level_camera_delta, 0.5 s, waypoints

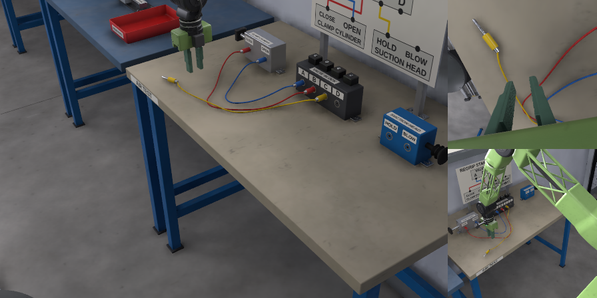R -126 795 1528, 1 100 0, 83 0 56, 26. Base. Camera 853, -3 58 81, 100 5 0

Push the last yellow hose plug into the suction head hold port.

R424504536500462501500 B500500500
